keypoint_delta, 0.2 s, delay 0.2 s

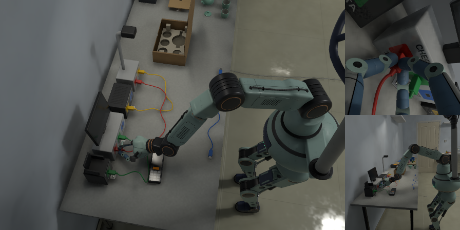R -219 1276 621, -87 46 15, -9 -46 88, 6, tips 0 -16 146, 1 1 144, -13 8 145. Base. Camera 1338, 1 85 53, 100 -1 0

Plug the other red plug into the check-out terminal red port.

R501500500501503494500496507t500496500i503502500m497501500
